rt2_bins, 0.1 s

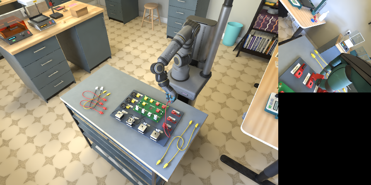R 419 118 989, 12 0 -99, 4 100 1, 4, tips 13 28 104, 14 50 105, 6 37 55. Base. Camera 1011 396 1758, -51 -45 -73, -61 79 -5

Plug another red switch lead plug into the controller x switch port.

0 131 122 129 128 114 130 255 128 128 128 128 128 128 128 128 128 128 128 128
